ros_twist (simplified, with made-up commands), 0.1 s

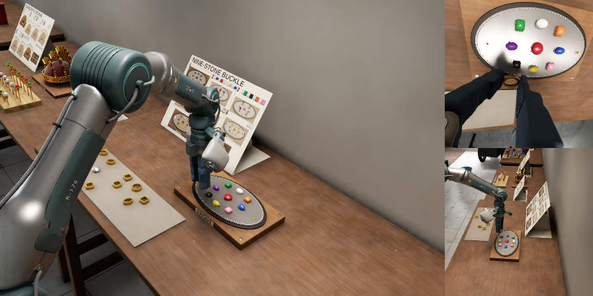R 643 71 92, -8 -15 -99, -40 -90 17, 29. Base. Camera -77 -452 785, 71 46 -54, 58 -81 7

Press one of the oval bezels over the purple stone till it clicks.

twist: {linear: {x: 0.144, y: -0.038, z: -0.061}, angular: {x: -0.04, y: -0.01, z: -0.17}}
gripper: {position: 0.015}
cmd_vel: {linear: {x: 0.000, y: 0.000}, angular: {z: 0.00}}
